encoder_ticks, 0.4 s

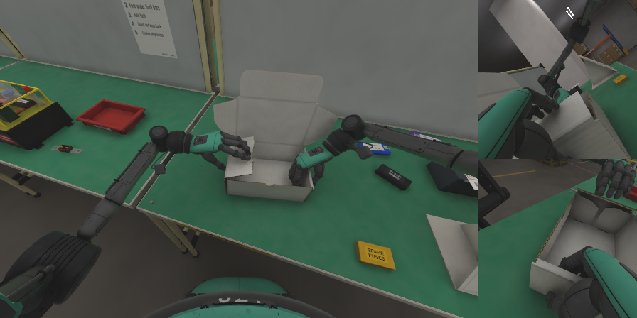R joints 70 54 -87 81 122 -71 -65, 414 -207 26, -37 2 -93, 7 100 -1, 8, tips 18 37 121, 23 59 124, 4 60 123, -12 61 121, -28 63 109. L joints 30 22 -26 81 110 -76 -83, 455 15 99, -6 -70 -71, 6 71 -70, 84, tips 15 1 126, 21 -97 127, 4 -99 126, -13 -96 122, -28 -97 106. Torso joints 280. Base. Head 0 46. Camera 115 1 529, 63 0 -77, 0 -100 0
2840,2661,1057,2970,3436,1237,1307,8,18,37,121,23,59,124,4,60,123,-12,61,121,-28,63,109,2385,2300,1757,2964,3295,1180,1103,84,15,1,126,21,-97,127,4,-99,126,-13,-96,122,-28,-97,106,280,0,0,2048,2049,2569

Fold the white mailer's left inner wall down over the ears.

2829,2633,1051,2915,3459,1204,1303,0,20,44,119,22,59,124,4,60,123,-12,61,121,-28,63,109,2408,2312,1728,2974,3250,1188,1149,79,15,-2,127,21,-96,127,4,-99,126,-13,-97,122,-28,-97,106,279,0,0,2048,2050,2569
